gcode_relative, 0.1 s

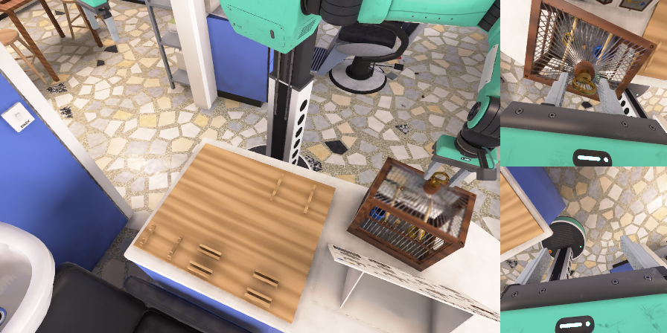R 475 -348 469, 0 0 -100, 0 -100 0, 110. L 234 690 328, 0 1 -100, 30 -96 -1, 48. Base. Camera 840 585 930, -44 -39 -81, -65 76 -2

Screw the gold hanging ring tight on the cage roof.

T2 G91 G1 X0.2 Y0.5 Z0.0 A0.1 B-0.2 C12.0 S47.8
